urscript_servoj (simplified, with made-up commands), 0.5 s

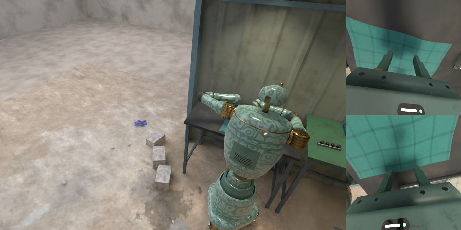R joints 92 -7 -89 84 -138 111 -44, 426 116 60, 3 0 -100, 99 16 3, 55. L joints 78 72 -74 132 112 -107 13, 389 301 61, 3 0 -100, 99 17 3, 54. Torso joints 244. Base. Camera -1156 -164 1206, 65 47 -60, 61 -80 2
right: servoj([1.6065, -0.1280, -1.5591, 1.4632, -2.4048, 1.9356, -0.7734])
right: rq_move(129)
left: servoj([1.3550, 1.2641, -1.2961, 2.3014, 1.9620, -1.8753, 0.2188])
left: rq_move(129)
set_torso([0.244])
set_base([0.000, 0.000, 0.0000])

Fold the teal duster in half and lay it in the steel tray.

right: servoj([1.5959, -0.1766, -1.5624, 1.4193, -2.3951, 1.9329, -0.7663])
left: servoj([1.3319, 1.3197, -1.2918, 2.2991, 1.9747, -1.8486, 0.1492])
set_base([0.000, 0.000, 0.0002])
